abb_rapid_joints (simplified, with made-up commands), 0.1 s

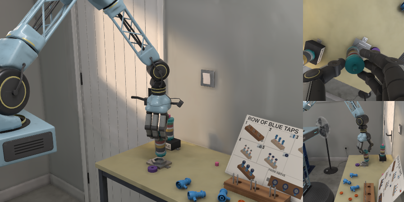R joints -22 43 -24 109 36 32 123, 704 49 868, 6 4 -100, -86 -50 -8, 43, tips 0 -31 175, 30 23 177, 0 35 179, -30 22 176. Torso joints 523. Camera -224 -1079 1387, 60 76 -25, 78 -62 -2
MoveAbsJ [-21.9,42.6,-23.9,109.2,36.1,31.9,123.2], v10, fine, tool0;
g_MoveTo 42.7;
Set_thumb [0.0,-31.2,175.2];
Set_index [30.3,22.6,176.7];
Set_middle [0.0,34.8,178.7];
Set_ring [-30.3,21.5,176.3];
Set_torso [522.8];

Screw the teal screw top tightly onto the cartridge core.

MoveAbsJ [-23.3,43.5,-25.5,107.9,33.8,34.7,124.3], v80, fine, tool0;
g_MoveTo 28.2;
Set_thumb [0.0,-22.3,173.0];
Set_index [30.3,22.6,176.4];
Set_middle [0.0,22.4,175.7];
Set_ring [-30.3,21.0,176.1];
